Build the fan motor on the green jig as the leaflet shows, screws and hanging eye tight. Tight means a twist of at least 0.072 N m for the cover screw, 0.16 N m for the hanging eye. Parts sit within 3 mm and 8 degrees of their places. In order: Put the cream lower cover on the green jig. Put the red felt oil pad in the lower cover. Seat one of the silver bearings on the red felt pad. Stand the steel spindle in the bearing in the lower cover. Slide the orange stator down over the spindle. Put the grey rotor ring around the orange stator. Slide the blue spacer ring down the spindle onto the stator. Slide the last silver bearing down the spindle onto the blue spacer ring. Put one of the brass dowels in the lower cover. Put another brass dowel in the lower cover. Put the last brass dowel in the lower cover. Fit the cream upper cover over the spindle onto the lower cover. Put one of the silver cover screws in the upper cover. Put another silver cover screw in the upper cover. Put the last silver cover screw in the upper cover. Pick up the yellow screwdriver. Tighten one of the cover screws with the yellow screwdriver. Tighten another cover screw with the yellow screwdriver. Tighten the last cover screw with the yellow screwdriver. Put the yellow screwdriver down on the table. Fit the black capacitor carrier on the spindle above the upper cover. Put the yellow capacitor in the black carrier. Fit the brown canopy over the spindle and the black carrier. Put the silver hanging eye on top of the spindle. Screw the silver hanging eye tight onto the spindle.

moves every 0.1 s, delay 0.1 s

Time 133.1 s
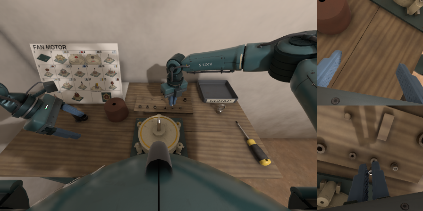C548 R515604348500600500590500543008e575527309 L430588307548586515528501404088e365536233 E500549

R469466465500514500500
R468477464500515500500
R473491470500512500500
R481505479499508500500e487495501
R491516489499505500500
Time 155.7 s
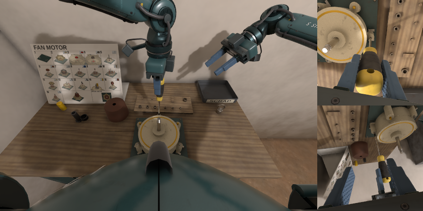C548 R548555347427566480526500404052e613525288 L501567328500600502534498594033e437486295 E500549

L499506501500562500500
L499507501499563500500
L499507500499562500500e494517509
L499506500499562500500
L499506499499562501500
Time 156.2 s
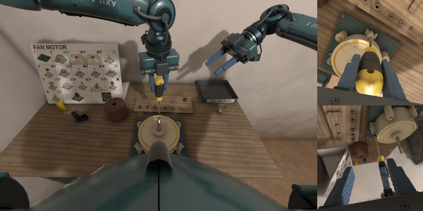C548 R548555347427566480526500404052e613525288 L502566329500600501600500501033e432496301 E500549

L499506499499562501500
L499506499499562501500
L498506499498563501500e498515507
L498506499498563501500e499513506
L498506499498562501500e499514506
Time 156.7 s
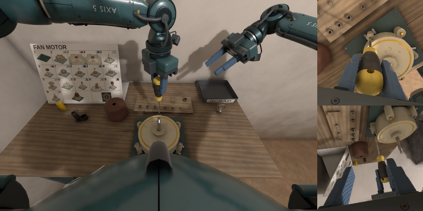C548 R548555347427566480526500404052e613525287 L502566329500600502544502410033e430503304 E500549

L498507499498562502500e500515506
L498507499498562502500e500513505
L497507499498563502500e500513505
L497507499498563502500e500512504
L497507499498562503500
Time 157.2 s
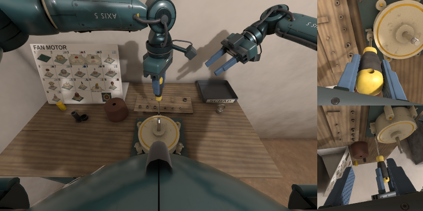C548 R548556347427566480526500404052e613525288 L502566329501600502438502421033e428509306 E500549

L497507499499563503500
L496507499499563503500
L496507499498562503500
L496507500499552503500e501506502
L497507500499530503500e502502501
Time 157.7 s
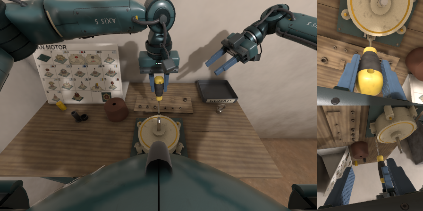C548 R548555347427566480526500404052e613525288 L502566328501600503400501510033e428513308 E500549

Le503502501
L497507500
hold
hold
L497500500499495503500
L497494500499487503500
